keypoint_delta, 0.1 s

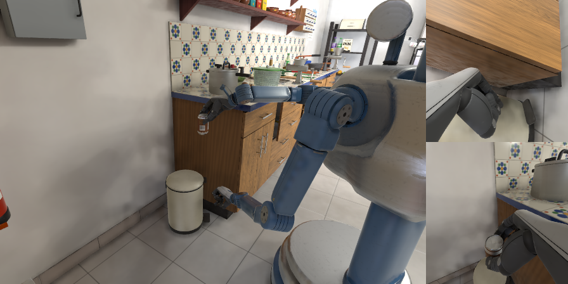R -39 391 1281, -63 78 -6, -26 -13 96, 55, tips 22 27 177, 29 104 178, 6 103 177, -17 98 173, -39 101 155. L 50 1003 1319, -61 77 19, 13 34 -93, 0, tips 29 -62 114, 25 -65 176, 9 -62 106, -14 -57 94, -32 -55 85. Camera 1201, 1 39 92, 100 -3 0

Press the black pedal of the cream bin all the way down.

R500523500496497514504501486t501510499i500493499m500498500r500500500l500500500 L501523499t500500500i500498501m500500500r500500500l500500500
